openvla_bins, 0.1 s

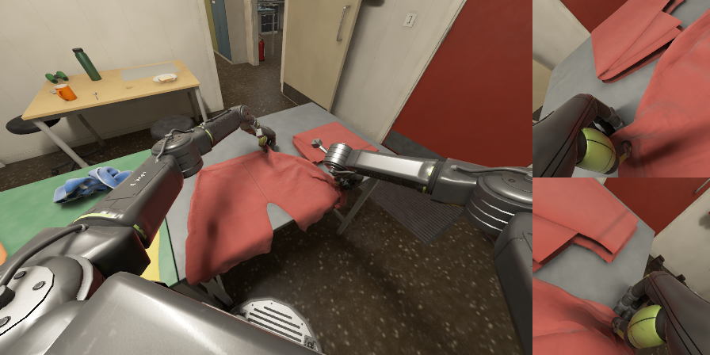R 276 25 671, 0 66 75, 86 -38 34, 0, tips 15 44 122, 20 57 125, 4 57 125, -13 53 122, -28 55 109. L 3 -125 806, 1 67 75, -83 42 -37, 3, tips 16 -42 122, 21 -60 125, 4 -60 125, -13 -56 122, -28 -58 109. Base. Head 18 48. Camera 1330, 0 -67 -74

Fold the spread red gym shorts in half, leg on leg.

129 126 126 128 128 128 0 128 128 128 128 128 128 128 128 128 128 128 128 128 128 128 128 126 126 128 128 128 0 128 128 128 128 128 128 128 128 128 128 128 128 128 128 128 128 128 128 128 128
